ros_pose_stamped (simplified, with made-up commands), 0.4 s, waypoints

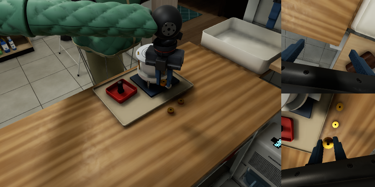R 708 -259 149, 0 0 -100, 88 47 0, 24. L 885 55 322, 0 0 -100, 0 100 0, 110. Camera 1071 -658 604, -56 46 -69, 67 74 -5
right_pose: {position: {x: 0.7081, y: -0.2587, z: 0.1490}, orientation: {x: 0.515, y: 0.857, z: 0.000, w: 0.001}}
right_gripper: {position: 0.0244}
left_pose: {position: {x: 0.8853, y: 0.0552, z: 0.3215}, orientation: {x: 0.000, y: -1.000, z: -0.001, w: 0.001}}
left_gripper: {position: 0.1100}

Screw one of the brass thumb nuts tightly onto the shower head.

right_pose: {position: {x: 0.6179, y: -0.2345, z: 0.1987}, orientation: {x: 0.103, y: 0.995, z: -0.003, w: -0.002}}
right_gripper: {position: 0.0125}
left_pose: {position: {x: 0.8854, y: 0.0552, z: 0.3213}, orientation: {x: 0.000, y: -1.000, z: -0.002, w: 0.001}}
